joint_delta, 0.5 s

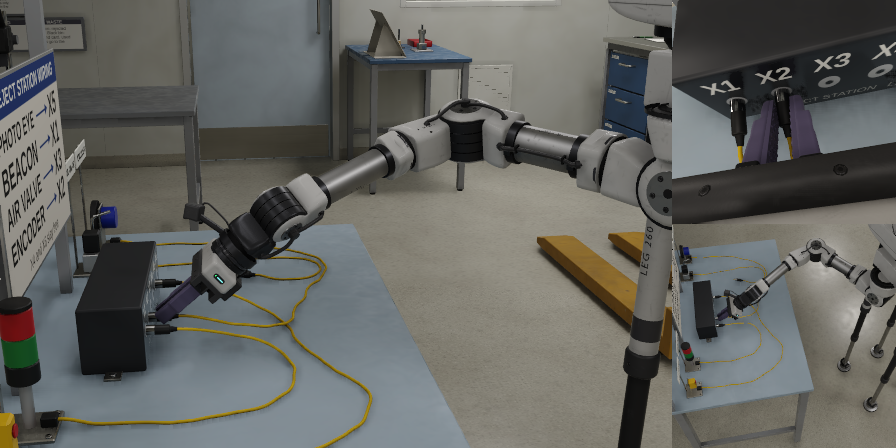R joints 72 96 -105 86 -122 35 53, 899 -332 59, 74 -21 -64, -27 -96 0, 13. Torso joints 577. Base. Camera 1118 792 549, -39 -87 -30, -91 41 0

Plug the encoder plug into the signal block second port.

R500500500500500500500521 B500500500
